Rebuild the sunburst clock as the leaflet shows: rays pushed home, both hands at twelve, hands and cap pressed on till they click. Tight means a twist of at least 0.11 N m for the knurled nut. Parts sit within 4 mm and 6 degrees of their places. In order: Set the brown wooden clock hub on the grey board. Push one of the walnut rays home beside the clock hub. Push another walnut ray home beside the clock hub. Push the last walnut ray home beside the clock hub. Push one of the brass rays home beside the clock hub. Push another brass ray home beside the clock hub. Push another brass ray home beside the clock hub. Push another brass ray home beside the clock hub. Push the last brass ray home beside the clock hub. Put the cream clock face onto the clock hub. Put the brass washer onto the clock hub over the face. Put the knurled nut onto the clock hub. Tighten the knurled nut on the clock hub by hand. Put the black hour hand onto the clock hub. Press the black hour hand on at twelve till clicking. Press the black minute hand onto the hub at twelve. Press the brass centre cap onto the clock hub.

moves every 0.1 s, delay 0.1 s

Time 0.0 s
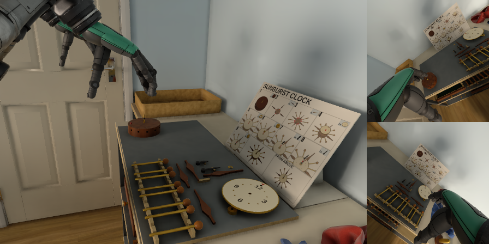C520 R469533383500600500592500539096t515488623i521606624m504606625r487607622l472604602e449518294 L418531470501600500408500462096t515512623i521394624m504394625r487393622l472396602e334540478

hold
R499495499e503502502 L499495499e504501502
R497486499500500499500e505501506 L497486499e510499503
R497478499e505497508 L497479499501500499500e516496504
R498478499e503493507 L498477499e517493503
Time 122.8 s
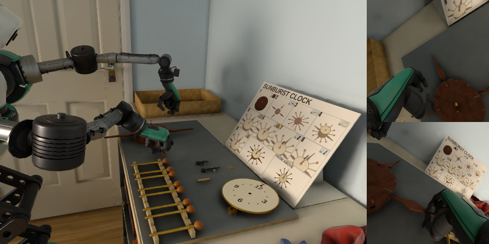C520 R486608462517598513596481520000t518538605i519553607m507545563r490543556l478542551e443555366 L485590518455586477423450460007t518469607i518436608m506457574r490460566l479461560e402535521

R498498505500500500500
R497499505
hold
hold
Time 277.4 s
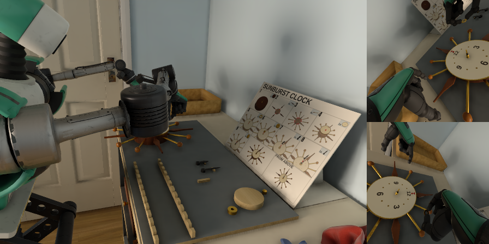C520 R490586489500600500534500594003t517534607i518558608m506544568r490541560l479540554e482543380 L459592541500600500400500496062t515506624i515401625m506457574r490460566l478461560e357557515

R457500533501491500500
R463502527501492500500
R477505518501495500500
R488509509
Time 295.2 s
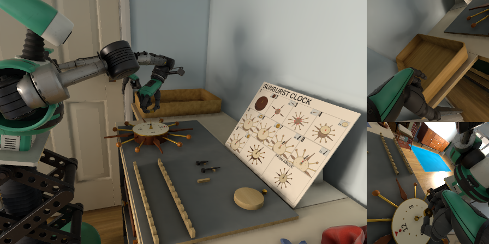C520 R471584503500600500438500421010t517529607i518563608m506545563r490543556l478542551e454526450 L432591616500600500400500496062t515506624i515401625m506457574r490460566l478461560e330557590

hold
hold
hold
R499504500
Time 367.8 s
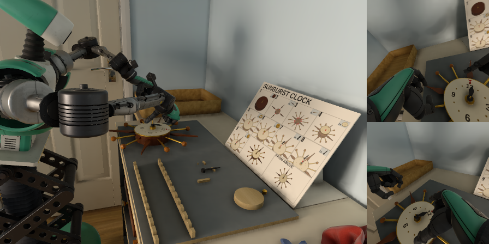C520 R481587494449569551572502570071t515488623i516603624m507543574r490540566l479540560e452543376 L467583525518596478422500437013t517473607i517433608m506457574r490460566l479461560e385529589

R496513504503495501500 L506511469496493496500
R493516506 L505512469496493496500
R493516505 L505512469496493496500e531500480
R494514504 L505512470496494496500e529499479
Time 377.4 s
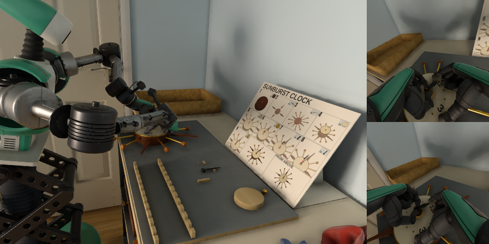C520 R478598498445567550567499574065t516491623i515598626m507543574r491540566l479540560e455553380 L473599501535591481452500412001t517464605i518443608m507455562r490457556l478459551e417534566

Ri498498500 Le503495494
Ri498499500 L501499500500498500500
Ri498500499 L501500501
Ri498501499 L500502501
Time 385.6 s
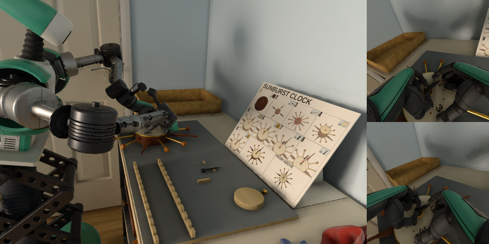C520 R478598498445567550567499575063t515492623i516596626m507543574r491540566l479540560e455553380 L473600501537591482456500410001t517464605i519443607m507455562r490457556l478459551e419535564

R508486493499500499500i498502499 Lt500501500i500500501
R512483490498500498500t501497500i501505499 L500501500t499501500i500499500
R519484484496500496500t502496500i502506499e497488495 Lt500502500i500499499
R523486480495500495500i502506499e497488495 Lt500502500i500498499
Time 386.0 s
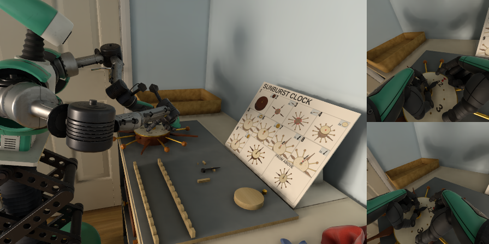C520 R481593495446569548567500575066t514491623i514601625m507543574r491540566l479540560e454550378 L473601501537591482456500410003t517466605i519441608m507455562r490457556l478459551e419535564

R526486478495500494500t501498500e497489495 Lt500507500i499493499m500501502r500501502l500501501
R524487479494500494500 L500500500t500508501i498492500m500502507l500501503
R519489483495500495500 L500498500501501502500t501509501i499494500m500502507r500502506l501502506
R513492488497500496500 L500498500502502504500t501504501i500498500m500501507r500501504
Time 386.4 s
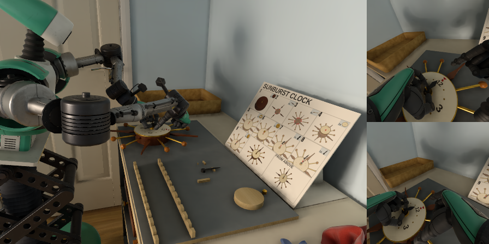C520 R490588486451576544567500574072t515488623i515606624m507543574r491540566l479540560e453547376 L473601501536591482456500410011t517472605i518435607m507456565r490458558l478459552e419535564

L500498500503502507500t501499500m500500505l501500503
R502499498 L500497501504503509500t500497500i500501500m500500504r500500502l500500502e502494494
L500497501505504511500r500500502l500500502
R500500500 L500497501506505512500m500500502l500501502
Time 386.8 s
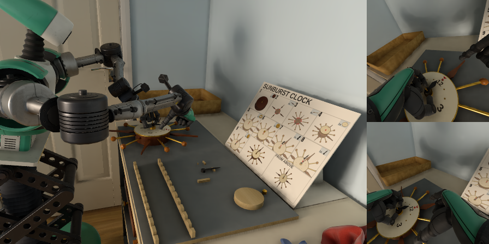C520 R494587483454579542567500574072t515488623i515606624m507543574r491540566l479540560e452546375 L473600501528595485454500411014t518474606i518433607m507457573r490459562l479460557e419534563

L499498500507505512500r500500502l500500502
L500497500507505512500r500500502
L500498500506504511500l501500501
L500498499505504509500
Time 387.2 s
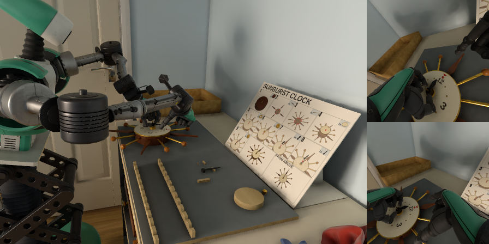C520 R494587483454578542567500574072t515488623i515606624m507543574r491540566l479540560e452546376 L472599502511599493447500415012t517473606i518434607m507457574r490459565l478461559e421532559

L500499499504503507500r500501501
L500499500503502505500
hold
hold
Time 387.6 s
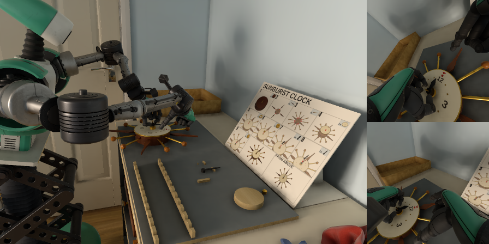C520 R494587483454579542567500574072t515488623i515606624m507543574r491540566l479540560e452546376 L472599502500600500444500417012t517473606i518434607m507457574r490460566l479461560e422531556

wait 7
L499500500
hold
hold
hold
Lt500495500i500504500
hold
L500499499i500504500
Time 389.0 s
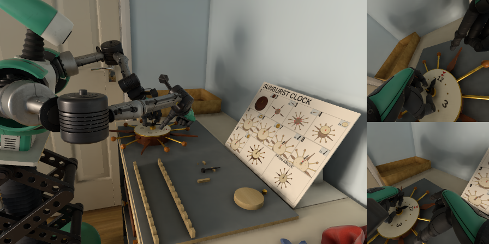C520 R494587483454578542567500574072t515488623i515606624m507543574r491540566l479540560e452546376 L472599502500600500444500417010t517471606i518435607m507457574r490460566l479461560e422531557

Li500505500
Lt500499500
Lt500499500i500505500
Lt500497500i500505500
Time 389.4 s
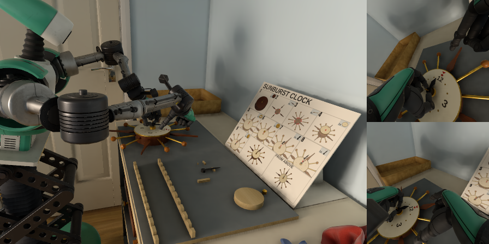C520 R494587483454578542567500574072t515488623i515606624m507543574r491540566l479540560e452546376 L472599502500600500444500417004t517467606i518441608m507457574r490460566l479461560e422531556

Li500501500
Lt501498498i501503498
Lt501497498i501504498m500500498r500500498l500500499
Lt501497498i501505498l500499498
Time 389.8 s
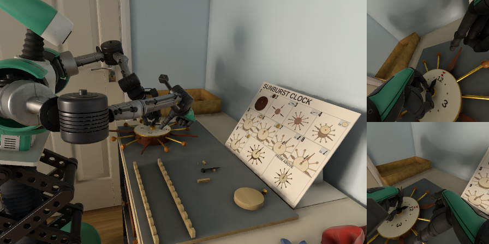C520 R494587483454578542567500574072t515488623i515606624m507543574r491540566l479540560e452546376 L472599502500600500444500417002t518466606i519442608m507457574r490460566l479461559e422531556

Lm500500497r500499498
Lt500496499r500499498l500499498
Li501506497m500500498
Lt500494498i501507497m500500498r500500498
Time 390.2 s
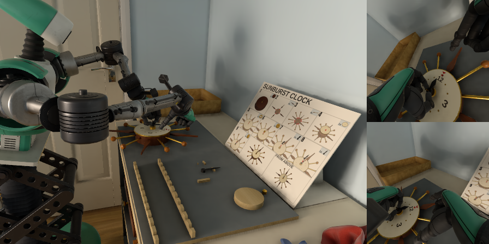C520 R494587483454578542567500574072t515488623i515606624m507543574r491540566l479540560e452546376 L472599502500600500444500417002t518466606i519442608m507457571r490459563l478460557e422531556

hold
Lt501493497i502508496l501500499
hold
Lt501491496i502510495m500499499r500499499l500500499
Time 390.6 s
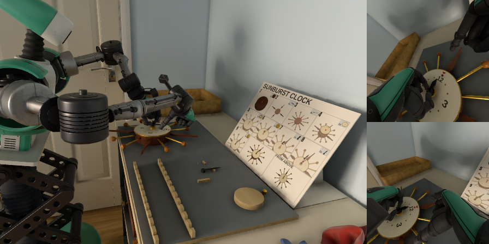C520 R494587483454578542567500574072t515488623i515606624m507543574r491540566l479540560e452546376 L472598502500600500444500417002t517466606i519442608m507457570r490459562l479460556e422531556

hold
Lt501490496i500511494m500500498r500499498l500500499
L500500500501498500500
L500499500501496500500t502489495i502512493m500500499l501500499
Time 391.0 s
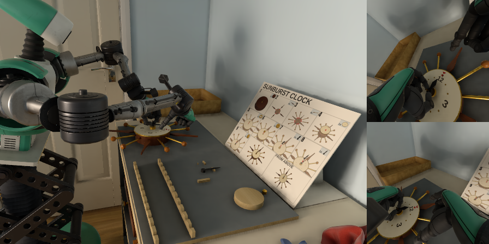C520 R494587483454578542567500574072t515488623i515606624m507543574r491540566l479540560e452546376 L472598502500600500444500417002t517466606i518442609m507456568r490458560l478460555e422531556

L500499500500495500500
L500500500500496500500t502487494i503513492m500499499r500500499l500500499
L500501499500497500500
Lt502486493i501514491m500500499e501496496
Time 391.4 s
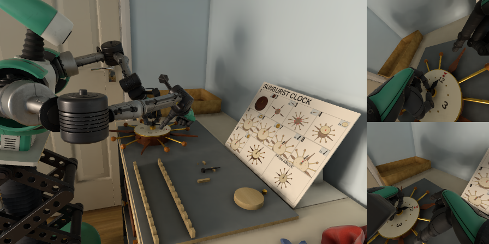C520 R494587483454579542567500574072t515488623i515606624m507543574r491540566l479540560e452546376 L472598502500600500449500414002t517466607i519443609m507456567r490458560l479460554e423531555

hold
Lt502485491i503515490m500500499r500499499l500499499
hold
Lt502484491m500500499
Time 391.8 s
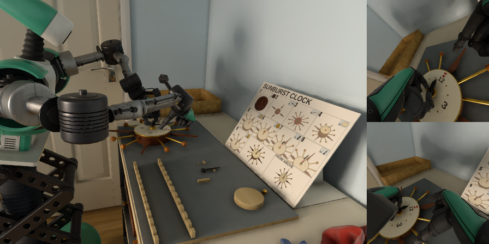C520 R494587483454579542567500574072t515488623i515606624m507543574r491540566l479540560e452546376 L472598502500600500450500413002t518466607i519443609m507456566r490458559l478459554e423530554

Lt502483491i503516489m500500499r500500499
Lt502483490i502517488l501500499
hold
Lt503481489i504518487m500500499
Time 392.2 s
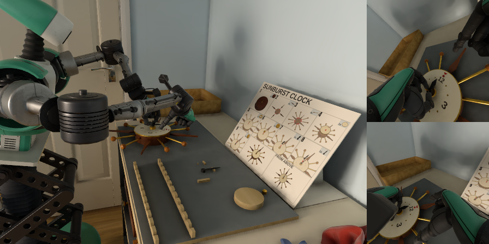C520 R494587483454579542567500574072t515488623i515606624m507543574r491540566l479540560e452546376 L472598502500600500450500413002t518466607i519443609m507456565r490458558l478459553e423530554

hold
L500500500500499500500
L500499500500497500500t503480488i504519486m500499499r499499499l500499499
L500500500500496500500
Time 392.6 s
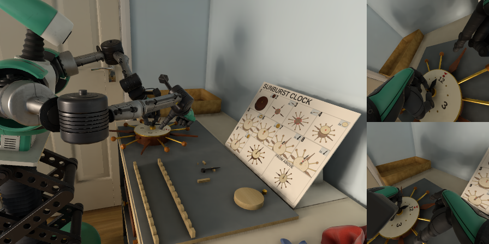C520 R494587483454578542567500574072t515488623i515606624m507543574r491540566l479540560e452546376 L472598502500600500451500413002t518466607i518443609m507456564r490458558l479459552e423530554

L500501500500497500500
L499501500500498500500
hold
hold
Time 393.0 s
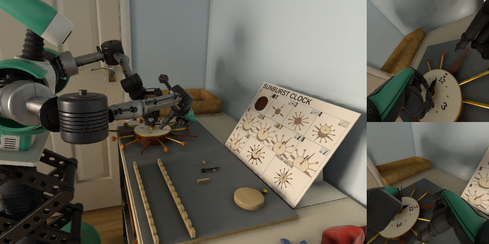C520 R494587483454579542567500574072t515488623i515606624m507543574r491540566l479540560e452546376 L472598502500600500454500411002t518466607i518443609m507455564r489457557l478458551e424531554

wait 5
L500500500
L500499500t502479487i504520485m500500499r500500499
L500499500500502500500
L500499500500503500500
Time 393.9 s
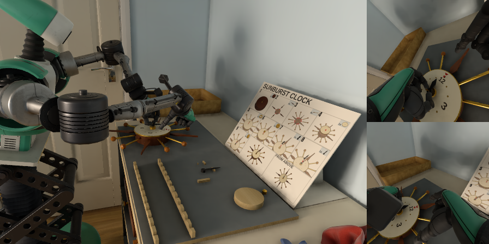C520 R494587483454578542567500574072t515488623i515606624m507543574r491540566l479540560e452546376 L472598502500600500454500411002t518466607i519443609m507455563r490457556l478458551e424531554

L500499500500504500500
L500499500500504500500
L500499500500504500500
L500499500500504500500
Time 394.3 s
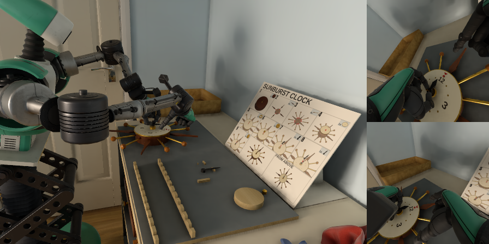C520 R494587483454578542567500574072t515488623i515606624m507543574r491540566l479540560e452546376 L472598502500600500449500414002t518466607i519443609m507455563r490457556l478458551e423530555

hold
hold
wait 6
L499501499500499500500
hold
